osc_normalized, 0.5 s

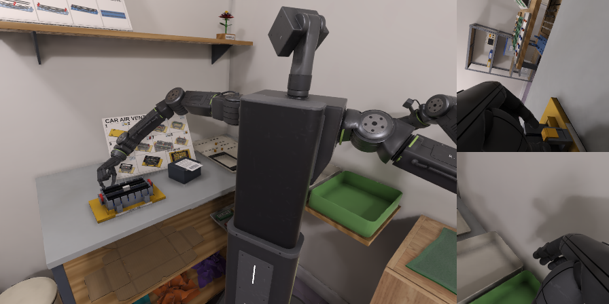R 324 -267 308, -11 51 -85, 98 18 -2, 81, tips 13 -10 103, 18 89 104, 3 90 105, -11 90 102, -24 88 86. L -181 659 57, -32 -43 -85, 92 -36 -16, 11, tips 12 -23 105, 12 -56 106, 5 -36 60, -8 -35 52, -18 -34 47. Base. Camera -657 -159 578, 81 44 -40, 49 -87 4

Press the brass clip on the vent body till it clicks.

[0.000, 0.000, 0.000, 0.000, 0.000, 0.000, -1.00, 0.000, 0.000, 0.000, 0.000, 0.000, 0.000, 0.000, 0.000, 0.000, 0.000, 0.000, 0.000, 0.000, 0.000, 0.000, 0.054, -0.021, 0.028, 0.000, 0.000, 0.000, 0.73, 0.000, 0.000, 0.000, 0.000, 0.000, 0.000, 0.000, 0.000, 0.009, 0.000, 0.007, 0.019, 0.005, 0.007, 0.024, 0.000, 0.000, 0.000]
